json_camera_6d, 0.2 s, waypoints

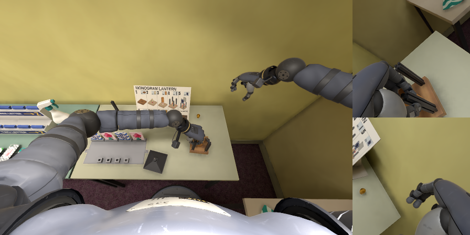R 299 -115 633, 0 55 84, -47 -74 49, 55, tips 15 12 124, 24 82 126, 7 82 125, -10 40 66, -21 39 59. L 96 132 690, 2 55 83, -99 -8 8, 2, tips 15 -35 124, 16 -59 125, 7 -45 63, -10 -42 56, -22 -42 51. Base. Camera 757, 0 -55 -83
{"right": {"position": [0.299, -0.115, 0.633], "rotation": [-0.883, 0.392, -0.258, -0.469, -0.738, 0.485], "gripper": 0.055, "thumb": [0.015, 0.012, 0.124], "index": [0.024, 0.082, 0.126], "middle": [0.007, 0.082, 0.125], "ring": [-0.010, 0.040, 0.066], "little": [-0.021, 0.039, 0.059]}, "left": {"position": [0.096, 0.132, 0.690], "rotation": [-0.112, 0.831, -0.545, -0.994, -0.082, 0.079], "gripper": 0.002, "thumb": [0.015, -0.035, 0.124], "index": [0.016, -0.059, 0.125], "middle": [0.007, -0.045, 0.063], "ring": [-0.010, -0.042, 0.056], "little": [-0.022, -0.042, 0.051]}, "base": [0.000, 0.000, 0.000]}

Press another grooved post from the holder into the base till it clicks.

{"right": {"position": [0.300, -0.115, 0.635], "rotation": [-0.883, 0.391, -0.259, -0.469, -0.737, 0.486], "gripper": 0.055, "thumb": [0.015, 0.012, 0.124], "index": [0.024, 0.082, 0.126], "middle": [0.007, 0.081, 0.125], "ring": [-0.010, 0.040, 0.066], "little": [-0.022, 0.039, 0.059]}, "left": {"position": [0.094, 0.141, 0.703], "rotation": [-0.112, 0.828, -0.550, -0.994, -0.087, 0.070], "gripper": 0.000, "thumb": [0.017, -0.048, 0.119], "index": [0.018, -0.046, 0.120], "middle": [0.007, -0.045, 0.063], "ring": [-0.010, -0.043, 0.056], "little": [-0.021, -0.041, 0.052]}, "base": [0.000, 0.000, 0.000]}
